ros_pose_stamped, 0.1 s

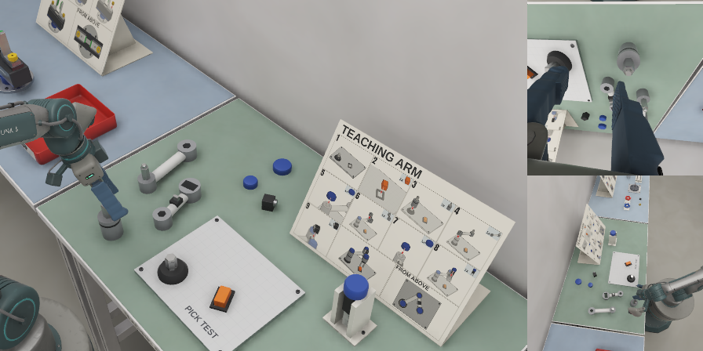R 350 91 147, 29 -9 -95, 27 96 -1, 68. Base. Camera -37 -832 1134, 48 53 -70, 74 -67 0
pose: {position: {x: 0.3500, y: 0.0908, z: 0.1473}, orientation: {x: 0.136, y: 0.979, z: -0.025, w: 0.151}}
gripper: {position: 0.0685}
base: {forward: 0.0000, left: 0.0000, turn_left: 0.000}

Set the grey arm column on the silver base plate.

pose: {position: {x: 0.3443, y: 0.1301, z: 0.1464}, orientation: {x: 0.187, y: 0.971, z: -0.034, w: 0.144}}
